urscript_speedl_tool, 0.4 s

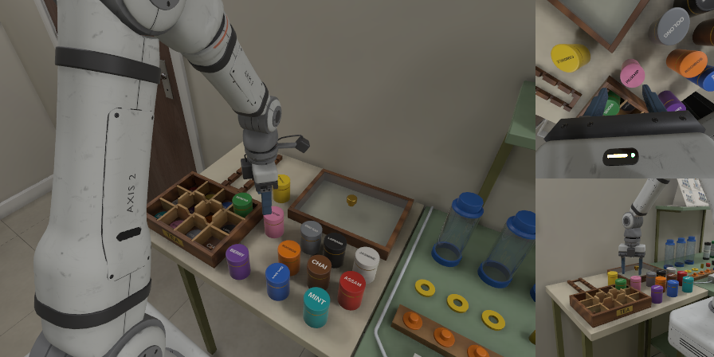R -32 529 580, -1 100 0, 17 0 -98, 62. Base. Camera 627, -3 63 78, 100 5 0

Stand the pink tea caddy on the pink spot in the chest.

speedl(in_tool([0.036, 0.030, 0.025, 0.00, 0.00, 0.00]), a=5)
rq_move(110)
set_base([0.000, 0.000, 0.000])
